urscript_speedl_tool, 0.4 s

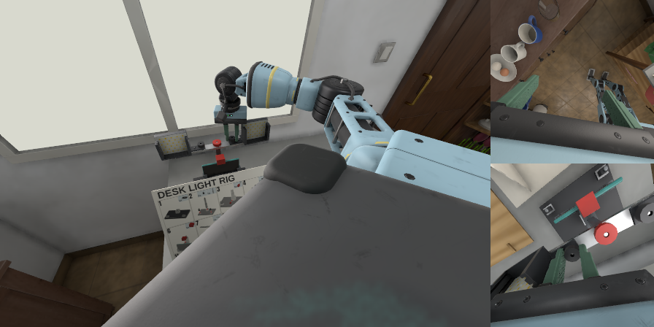R -51 390 564, -1 100 1, -100 -1 2, 24. L -560 226 -228, 0 100 0, 66 0 75, 110. Base. Head -49 43. Camera 1441, 0 68 73, 100 0 0

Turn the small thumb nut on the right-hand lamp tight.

speedl(in_tool([-0.001, 0.002, 0.000, 0.00, 0.02, 2.06]), a=5) # right
rq_move(217) # right
speedl(in_tool([0.000, 0.000, 0.000, 0.00, 0.00, 0.00]), a=5) # left
rq_move(0) # left
set_base([0.000, 0.000, 0.000])
set_head([0.00, 0.00])
